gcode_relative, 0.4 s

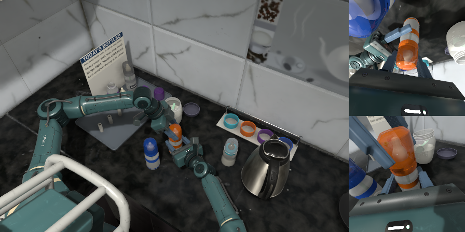R 545 214 69, 25 93 -26, 97 -26 0, 52. L 544 208 136, 32 -40 -86, 78 63 0, 49. Base. Camera 88 -248 998, 45 46 -77, 69 -72 -2

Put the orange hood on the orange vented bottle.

T1 G91 G1 X0.0 Y0.0 Z0.0 A0.0 B0.0 C0.0 S46.2
T2 G91 G1 X-1.0 Y1.3 Z11.0 A0.0 B0.0 C0.0 S39.9
